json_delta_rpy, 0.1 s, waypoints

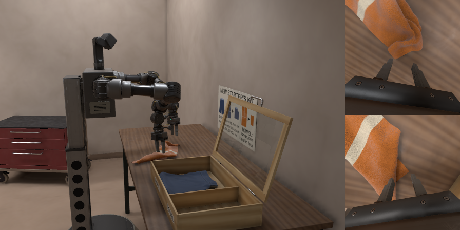R 406 -152 67, 7 -11 -99, 55 -83 14, 44. L 563 144 88, 4 -13 -99, -30 95 -14, 51. Base. Camera 77 -2017 717, 21 95 -22, 98 -21 -1

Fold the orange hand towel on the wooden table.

{"right": {"position": {"x": 0.3, "y": 0.2, "z": -2.1}, "rotation": {"roll": 0.3, "pitch": 0.6, "yaw": 7.5}}, "left": {"position": {"x": 0.5, "y": -2.6, "z": -4.5}, "rotation": {"roll": 0.8, "pitch": 0.8, "yaw": 4.5}}, "base": {"forward": -0.1, "left": 0.0, "turn_left": -0.1}}
